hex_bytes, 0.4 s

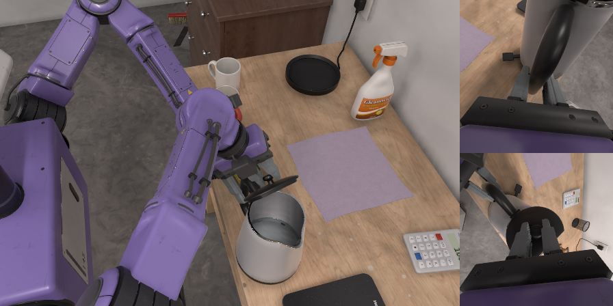R 81 642 426, 54 84 5, 83 -54 12, 23. L 52 814 485, 54 61 -58, -73 0 -68, 27. Camera 921, 1 80 60, 100 -2 0

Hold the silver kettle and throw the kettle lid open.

8EE7BA7CA71B74E63CFF9800800800800800800FFF
